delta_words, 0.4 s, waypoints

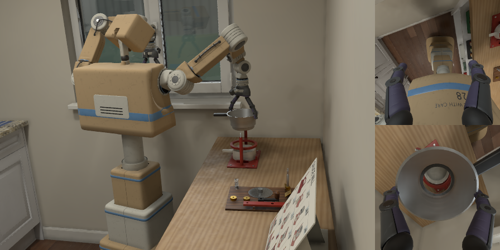R 233 546 1949, -2 100 0, -65 -1 76, 126, tips 0 -83 141, 0 82 141. L -210 360 2141, 0 100 0, 87 0 -48, 126, tips 0 75 146, 0 -74 147. Base. Camera 783, -2 29 96, 100 7 0

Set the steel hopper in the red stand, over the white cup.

R down 70 cw 2 tipright 1t500529509i500450510 L right 0 B500500501
